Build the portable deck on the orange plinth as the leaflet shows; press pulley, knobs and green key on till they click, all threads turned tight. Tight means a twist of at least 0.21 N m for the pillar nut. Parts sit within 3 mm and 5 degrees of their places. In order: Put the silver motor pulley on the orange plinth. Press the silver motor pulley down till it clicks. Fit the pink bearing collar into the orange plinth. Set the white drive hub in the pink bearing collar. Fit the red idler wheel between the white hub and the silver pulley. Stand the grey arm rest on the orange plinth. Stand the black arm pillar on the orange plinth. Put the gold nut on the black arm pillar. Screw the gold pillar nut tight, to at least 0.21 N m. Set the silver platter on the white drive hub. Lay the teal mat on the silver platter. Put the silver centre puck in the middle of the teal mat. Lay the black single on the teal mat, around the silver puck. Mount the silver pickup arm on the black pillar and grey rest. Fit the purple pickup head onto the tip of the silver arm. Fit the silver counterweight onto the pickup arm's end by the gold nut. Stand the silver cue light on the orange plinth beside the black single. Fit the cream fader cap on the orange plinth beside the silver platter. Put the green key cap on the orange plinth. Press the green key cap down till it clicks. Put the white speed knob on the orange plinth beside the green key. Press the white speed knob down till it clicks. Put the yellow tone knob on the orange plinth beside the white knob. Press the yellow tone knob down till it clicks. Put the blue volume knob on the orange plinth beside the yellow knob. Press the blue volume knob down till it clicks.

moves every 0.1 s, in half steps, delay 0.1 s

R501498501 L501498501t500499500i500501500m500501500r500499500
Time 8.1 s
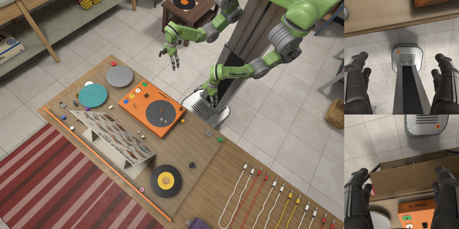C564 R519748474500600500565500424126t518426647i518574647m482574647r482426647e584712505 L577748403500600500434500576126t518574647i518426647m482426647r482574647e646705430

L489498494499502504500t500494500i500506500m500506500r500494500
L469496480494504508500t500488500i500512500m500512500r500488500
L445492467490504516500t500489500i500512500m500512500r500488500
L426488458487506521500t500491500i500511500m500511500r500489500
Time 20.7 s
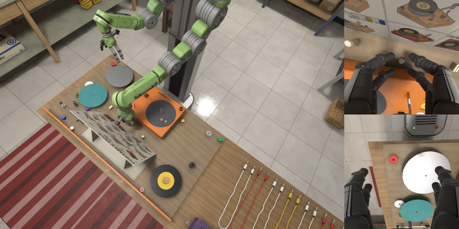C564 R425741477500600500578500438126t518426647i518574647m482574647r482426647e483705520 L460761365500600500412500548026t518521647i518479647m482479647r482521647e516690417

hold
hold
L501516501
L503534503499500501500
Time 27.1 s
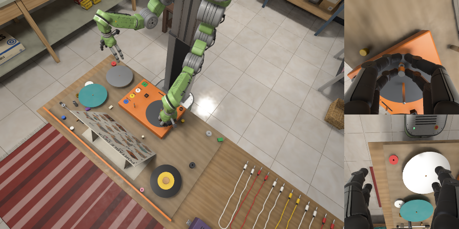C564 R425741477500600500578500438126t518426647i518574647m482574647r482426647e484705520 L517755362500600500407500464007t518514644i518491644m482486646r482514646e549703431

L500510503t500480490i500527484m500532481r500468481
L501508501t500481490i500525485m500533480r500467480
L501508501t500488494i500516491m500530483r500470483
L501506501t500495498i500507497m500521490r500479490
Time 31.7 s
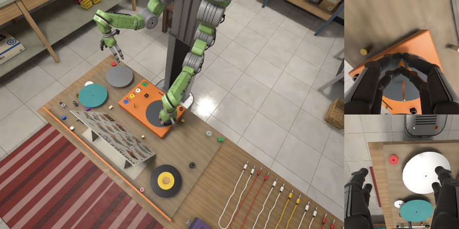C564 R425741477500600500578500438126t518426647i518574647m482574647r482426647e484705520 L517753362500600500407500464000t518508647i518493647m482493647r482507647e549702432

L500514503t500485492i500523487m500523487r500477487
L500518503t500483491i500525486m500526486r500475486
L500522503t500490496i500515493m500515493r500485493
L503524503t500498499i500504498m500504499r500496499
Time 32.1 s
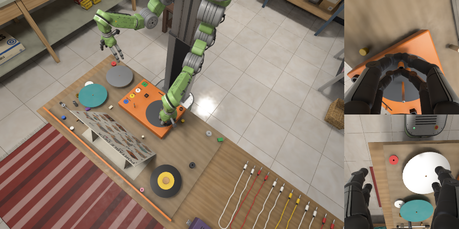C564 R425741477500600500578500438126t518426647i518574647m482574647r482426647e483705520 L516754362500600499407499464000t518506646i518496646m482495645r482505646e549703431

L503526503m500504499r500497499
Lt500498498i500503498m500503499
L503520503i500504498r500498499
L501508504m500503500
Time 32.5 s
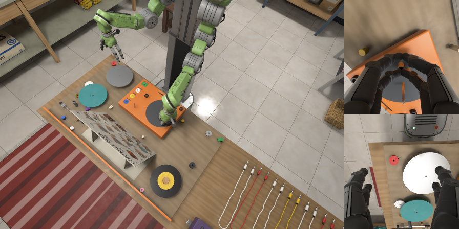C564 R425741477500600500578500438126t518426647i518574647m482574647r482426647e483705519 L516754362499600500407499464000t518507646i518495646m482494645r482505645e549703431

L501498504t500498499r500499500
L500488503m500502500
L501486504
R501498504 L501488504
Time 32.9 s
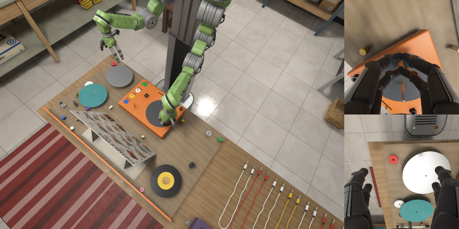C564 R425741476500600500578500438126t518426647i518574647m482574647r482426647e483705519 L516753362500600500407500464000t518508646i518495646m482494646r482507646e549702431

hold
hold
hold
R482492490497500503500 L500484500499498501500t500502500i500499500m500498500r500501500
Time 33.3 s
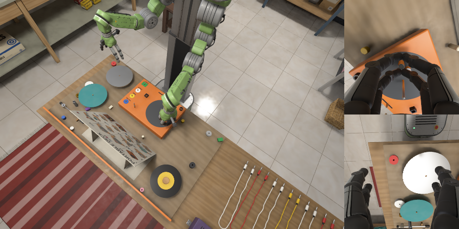C564 R425741477500600500578500438126t518426647i518574647m482574647r482426647e483705520 L516752363500600500407500464000t518508646i518495646m482494646r482507646e549702431

R462482482496500507500e473490482 L497466500497498503500t500519503i500481503m500480503r500520503e500498500
R442472473494500508500e462482473 L483450500492500506500t500536502i500461502m500460502r500539502
R431468468494500511500 L466442497489500508500t500538500i500457500m500457500r500543500
R419464462492500514500 L448434496484500513500t500527498m500470498r500530498e490480501
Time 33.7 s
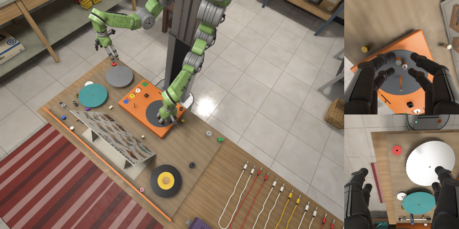C564 R416737472496600497578501438126t518426647i518574647m482574647r482426647e479703516 L514745362497600496407496463045t518532649i518472649m482470649r482530649e549701432

R414462459490500516500 L436432493483500514500t500512498m500486498
R411460456490500516500 L428428493482500516500i500495499m500496499r500504499
R411460456490500516500 L426426492482500516500
R411458456490500516500 L429428492482500516500
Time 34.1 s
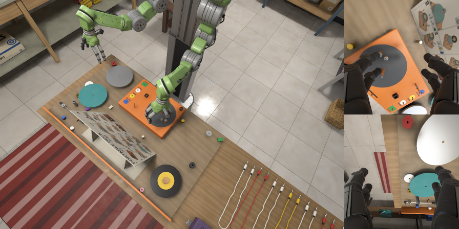C564 R398730463487599492578505438126t518426647i518574647m482574647r482426647e466702508 L500731360487598484408482464085t518551646i518449647m482449647r482551647e546698432

R412458458490500516500 L432432492482500516500
R412458458490500518500 L438438494483500514500m500501500
R412460458490500518500 L448446496484500513500t500499500r500499500
R414460459490500516500 L459456496487500510500
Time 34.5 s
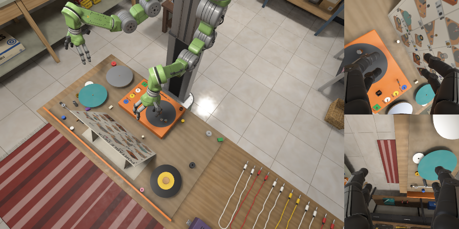C564 R379722454477596486577510437126t518426647i518574647m482574647r482426647e453699500 L486718358478593472411469468085t518551646i518449647m482449647r482551647e541696430

R418462460490500516500 L467464496492500508500
R428464465492500514500 L482480499
R439468467492500514500 L494492500497502503500
R450474473494500511500
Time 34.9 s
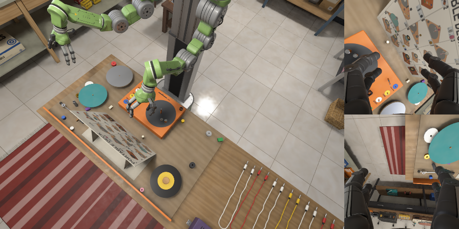C564 R363715446469593481576513437126t518426647i518574647m482574647r482426647e442694494 L480712357474591467412464469085t518550646i518449647m482449647r482551647e538695429

R463480480494500508500
R479486490
hold
hold
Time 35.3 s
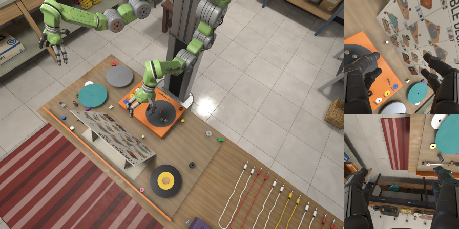C564 R355711442465591478576514436126t518426647i518574647m482574647r482426647e436690491 L480712357473590467412463470085t518550646i518449647m482449647r482551647e538695429

hold
hold
Re507490501
L504500501
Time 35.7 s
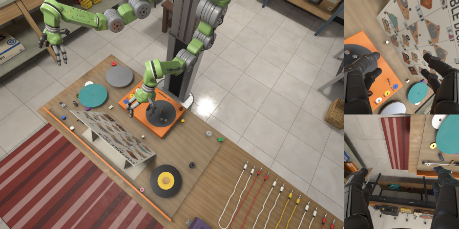C564 R355712442464591478576514436126t518426647i518574647m482574647r482426647e436691491 L480712357473590467412463470085t518550646i518449647m482449647r482551647e538695429

hold
hold
L503498500
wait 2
B500502500
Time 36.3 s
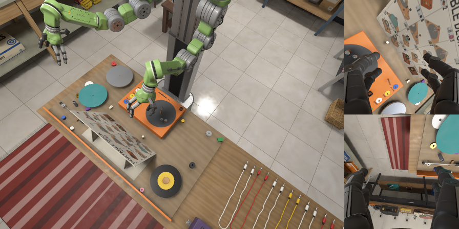C564 R355712442464591478576514436126t518426647i518574647m482574647r482426647e437690491 L480712357473590467412463470085t518550646i518449647m482449647r482551647e538695429

B500510500
B500521500
B500532500
R514494492500500503500 B500542500
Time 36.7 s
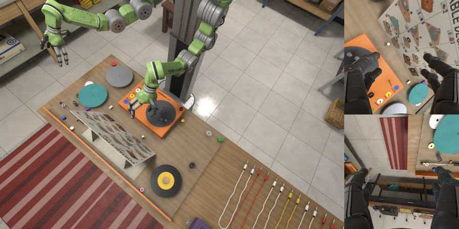C564 R360712439465591478576514436126t518426647i518574647m482574647r482426647e443690487 L484712353474590466412463470085t518550646i518449647m482449647r482551647e544695425

R513494493 B500551500
B500558499
B500562499
B500565500
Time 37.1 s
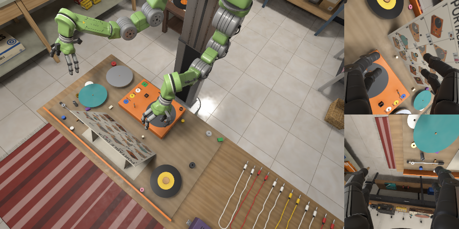C564 R377711425464591478575514436126t518426647i518574647m482574647r482426647e456690477 L501712340473590467412463470085t518550646i518449647m482449647r482551647e557695414

B500566500
B500565500
B500561500
B500555500
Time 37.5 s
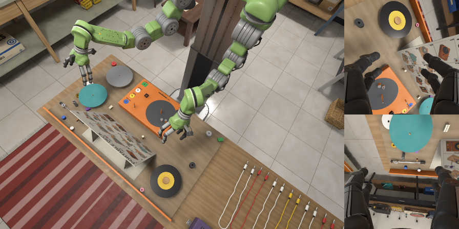C564 R397712409464591478575514436126t518426647i518574647m482574647r482426647e476690460 L521712323473590467412463470085t518550646i518449647m482449647r482551647e577695398

B500549500
B500540500
B500530500
B500518500
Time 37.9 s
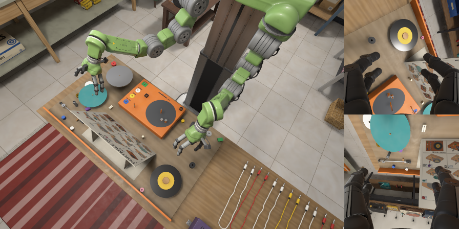C564 R413711396463590478575515436126t518426647i518574647m482574647r482426647e492690448 L537712311473590467412463470085t518550646i518449647m482449647r482551647e593695385

hold
hold
B500500500
R500502503 L500502503
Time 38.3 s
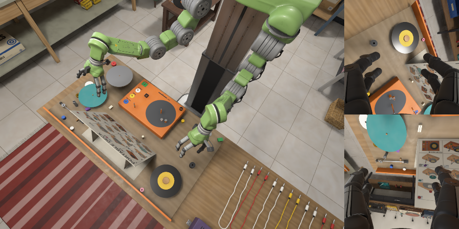C564 R414712395464591478575514436126t518426647i518574647m482574647r482426647e496690445 L538712310473590467412463470085t518550646i518449647m482449647r482551647e597695382

R507508499e500512497 L507512499e500512497
R510520496e499524499 L508524497e497524497
R507534499e499536499 L507536499e497536497
R503546500e499542499 L501546501e499544499
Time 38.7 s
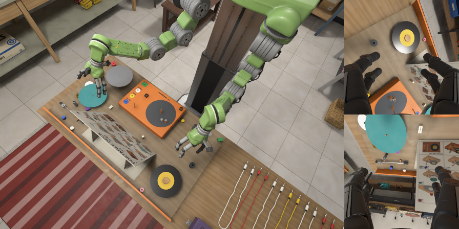C564 R415715395464591478575514436126t518426647i518574647m482574647r482426647e496693445 L539715310473590467412463470085t518550646i518449647m482449647r482551647e597698382

R500554503e500548500 L500554503e500550500
R499552504e499548499 L500550503e499548499
R500548503e499548499 L501546501e499548499
R503542500e497546497 L503544500e497546497
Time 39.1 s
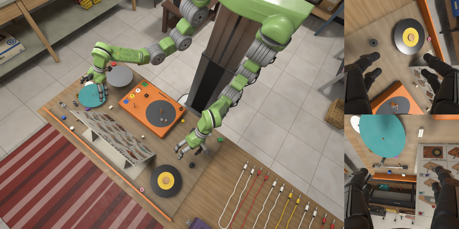C564 R414727395464591478575514436126t518426647i518574647m482574647r482426647e496705445 L539727310473590467412463470085t518550646i518449647m482449647r482551647e597710382

R504542499e497546497 L503544500e497546497
R503544500e499546499 L503546500e499546499
R503546503e499546499 L501546501e499546499
R503544503e499544499 L503544503e499546499
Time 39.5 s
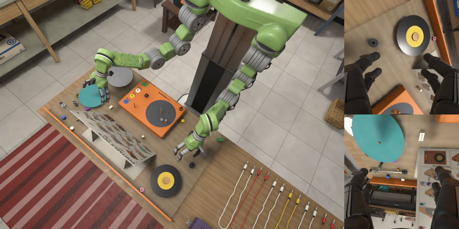C564 R414736395464591478575514436126t518426647i518574647m482574647r482426647e496712445 L539736309473590467412463470085t518550646i518449647m482449647r482551647e597717382

R501540501e499544499 L503542503e499544499
R501542501e497544497 L503542500e499544499
R503544500e499544499 L503546500e497546497
R503544500e499544499 L503544500e497546497
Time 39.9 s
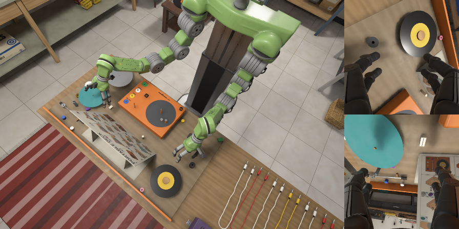C564 R414745395464591478575514436126t518426647i518574647m482574647r482426647e496722445 L539745310473590467412463470085t518550646i518449647m482449647r482551647e597726382

R503542500e499544499 L501544501e499544499
R501536501e497542497 L501538501e497540497
R503528503e497536497 L501528501e496536496
R503514503e497520497 L501514501e496524493
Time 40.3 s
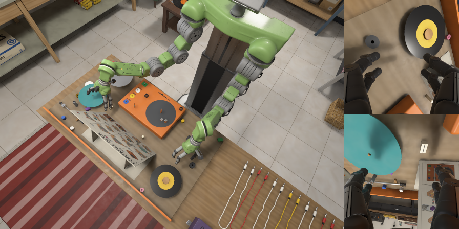C564 R414753395464591478575514436126t518426647i518574647m482574647r482426647e496731445 L539754310473590467412463470085t518550646i518449647m482449647r482551647e597735382

Le496510496
hold
L504500501
R503500500
hold
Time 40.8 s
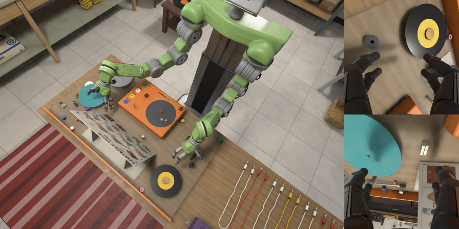C564 R414755395464591478575514436126t518426647i518574647m482574647r482426647e496733445 L539755310473590467412463470085t518550646i518449647m482449647r482551647e597738382

L492500494497506500500
L473502482490516499500
L458504469484524496500
L449502463480528497500
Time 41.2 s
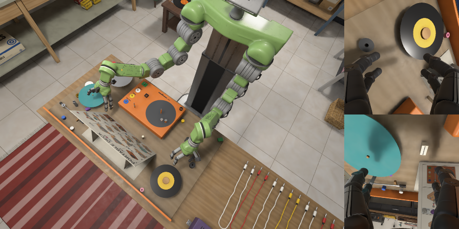C564 R414755395464591478575514436126t518426647i518574647m482574647r482426647e496733445 L535755307472589465410463478085t518550646i518449647m482450647r482550647e596738381

L446502460479528496500
L443502460479528496500
L445502459477530497500
L446502460476530496500
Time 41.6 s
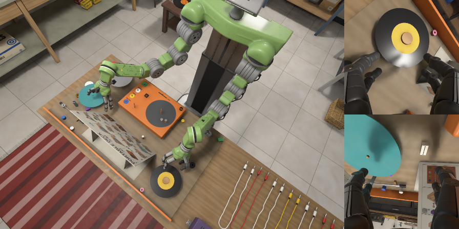C564 R414755395464591478575514436126t518426647i518574647m482574647r482426647e496733445 L523756298468585459406465501085t518550646i518449647m482450647r482550647e590737377

L446502460476528496500
L445502462476528493500
L445504462476528493500
L446502460475528494500
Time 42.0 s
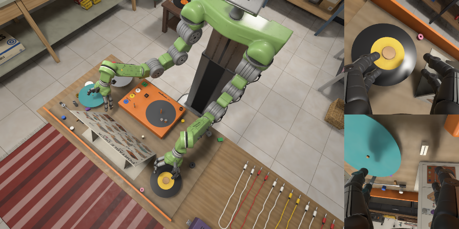C564 R414755395464591478575514436126t518426647i518574647m482574647r482426647e496733445 L510757289463580453408474528085t518550646i518449647m482450647r482550647e583734371

L445502459475526494500
L445502459473526493500
L445502462475526492500
L445502462475526492500
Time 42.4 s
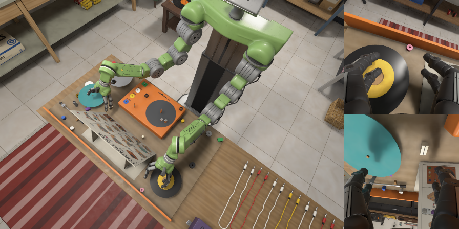C564 R414755395464591478575514436126t518426647i518574647m482574647r482426647e496733445 L500758281458574447413484546085t518550646i518449647m482450647r482550647e579732368

L446500460473524490500
L446502460473524490500
L450502462475522492500
L456502467476518493500
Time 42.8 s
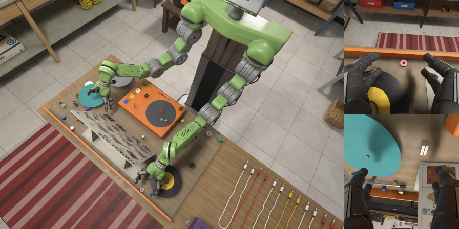C564 R414755395464591478575514436126t518426647i518574647m482574647r482426647e496733445 L488758273455568443421500562085t518550646i518449647m482450647r482550647e572726364

L470500479483514494500
L486498492492508497500
hold
L504498501499500501500
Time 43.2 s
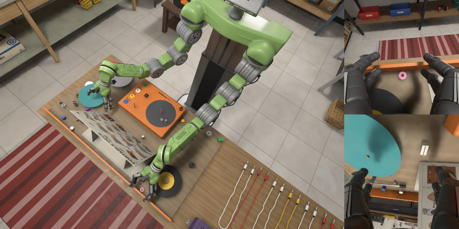C564 R414755395464591478575514436126t518426647i518574647m482574647r482426647e496733445 L482759268453564440427509568085t518550646i518449647m482450647r482550647e568720360

hold
Lt500502502i500493500m500514500r500486500
Lt500507501i500489499
Lt500516498i500486498m500514500r500487500
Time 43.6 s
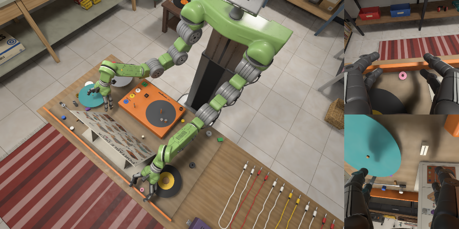C564 R414755395464591478575514436126t518426647i518574647m482574647r482426647e496733445 L482759268452564440427509567089t518551647i518446647m482455647r482545647e568720360

Lt500522495i500486497m500511500r500489500
Lt500519495i500486496m500510500r500490500
Lt500514496i500486495m500510500r500490500
Lt500510497i500486495m500508500r500492500
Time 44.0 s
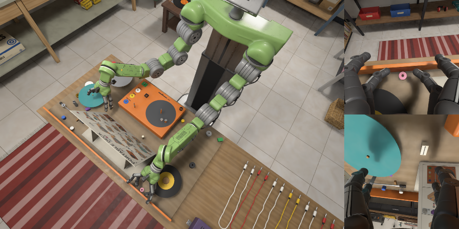C564 R414755395464591478575514436126t518426647i518574647m482574647r482426647e496733445 L482759268452564440427509567126t518574643i518430644m482469647r482531647e568720360

Lt500508498i500489496
Lt500507498i500492497
Lt500507497i500493497
Lt500508497i500494498
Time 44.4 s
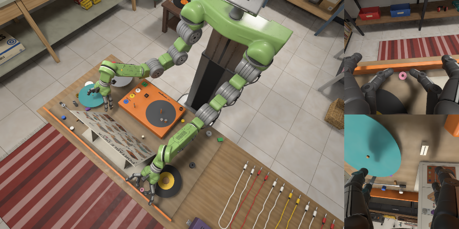C564 R414755395464591478575514436126t518426647i518574647m482574647r482426647e496733445 L482759268452564440427509567126t518585640i518416639m482476647r482525647e568720360

Lt500507497i500495498
Lt500506497i500495498
Lt500508495i500495498
Lt500508495i500495498
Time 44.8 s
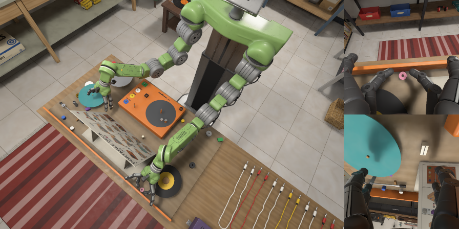C564 R414755395464591478575514436126t518426647i518574647m482574647r482426647e496733445 L482759268452564440427509567126t518593636i518410637m482476647r482525647e568720360

L504496504t500507495i500495498
Lt500506495i500495497
Li500494496
Lt500502498i500494496
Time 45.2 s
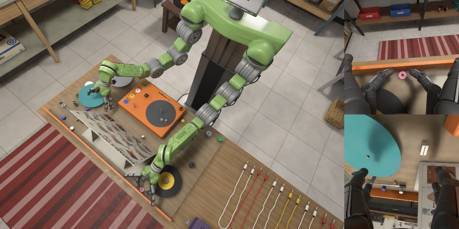C564 R414755395464591478575514436126t518426647i518574647m482574647r482426647e496733445 L483759269452564440427509567126t518602630i518404634m482476647r482525647e568721361

L503498500i500495496
L503500500i500496497
L504514501497504497500
L504532501493508496500
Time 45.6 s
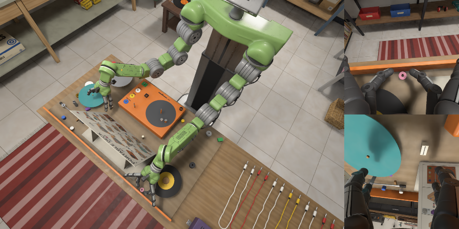C564 R414755395464591478575514436126t518426647i518574647m482574647r482426647e496733445 L482759269452564440427509568126t518603628i518397629m482476647r482525647e568720360

L506544503493508496500
L504542501494506497500i500499499
L503534503499504499500
L503524503t500499500
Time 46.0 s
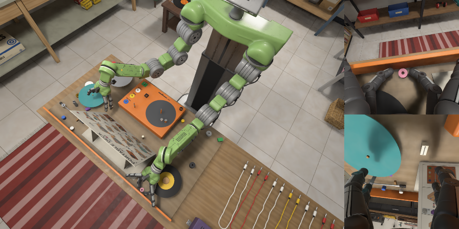C564 R414755395464591478575514436126t518426647i518574647m482574647r482426647e496733445 L483767269451563440431514571126t518603628i518396628m482476647r482525647e569723361

L503512503i500499499
hold
L504502501t500499501i500499499
hold
Lt500499501r500502501
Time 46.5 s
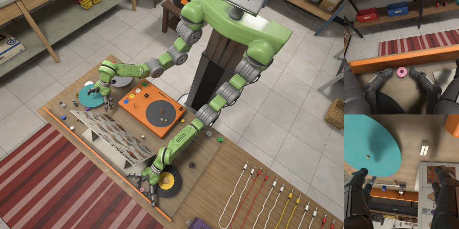C564 R414755395464591478575514436126t518426647i518574647m482574647r482426647e496733445 L482770269451563440431514571126t518602629i518396627m482476647r482524646e569723360

L503504503i500499499
L503506503
Lr500503501
Lt500500501r500504501
Lr500505501
Lt500501499r500506501
Lt500502498r500507502
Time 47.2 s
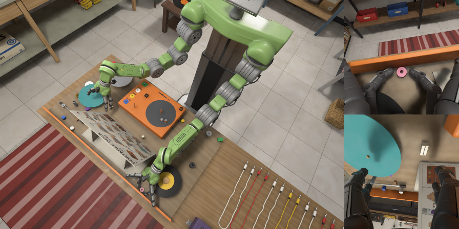C564 R414755395464591478575514436126t518426647i518574647m482574647r482426647e496733445 L482770269451563440431514571126t518601630i518395627m482476647r482524646e568723360

L504504501504496504500t500502498r500507502
L504502501508492508500t500500499r500507502
hold
L501500501503496503500t500499501
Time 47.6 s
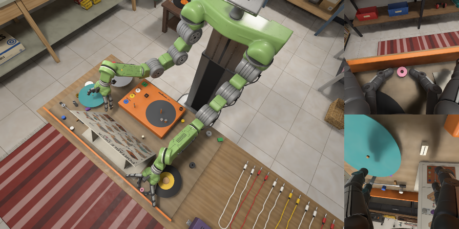C564 R414755395464591478575514436126t518426647i518574647m482574647r482426647e496733445 L483770269450563441428508569126t518603629i518395627m482476647r482525647e569723360

Lt500498502
R501498501
Lt500499500m500506500r500504500
Lt500501499m500505501r500495501
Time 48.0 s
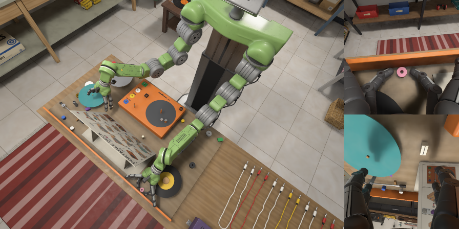C564 R414755395464591478575514436126t518426647i518574647m482574647r482426647e496733445 L482770268451563440428508568126t518601630i518395627m482476647r482526647e569723360

Lt500501499m500505501
Lt500499500m500506500
Lt500499501m500507500
Lm500507499
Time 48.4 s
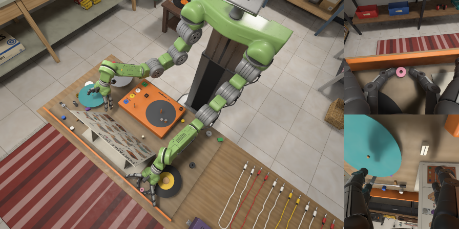C564 R414755395464591478575514436126t518426647i518574647m482574647r482426647e496733445 L482770269451563441428508569126t518601630i518395627m482481648r482523648e568723360

Lt500499501m500505499
L506502500t500500501
Lm500503499
Lt500501499m500504499
